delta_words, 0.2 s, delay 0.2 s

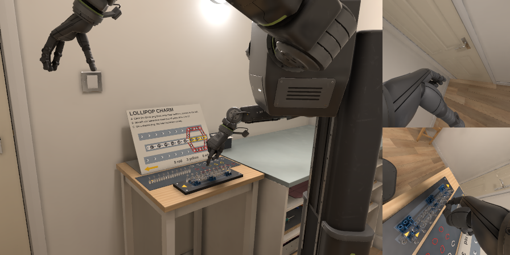R 108 385 1058, -3 96 29, -81 14 -57, 0, tips 27 66 79, 25 92 102, 5 34 54, -8 32 49, -18 32 46. L -281 5 636, 0 100 0, 100 0 -8, 81, tips 13 10 103, 18 -89 104, 3 -89 105, -11 -90 102, -24 -88 86. Base. Camera 466, 0 23 97, 100 -1 0

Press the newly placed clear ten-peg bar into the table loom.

R down 9 tipnear 6 cw 1 tipright 4t500500500m500500500r500500500l500500500 L right 0 tipaway 0 B500500500
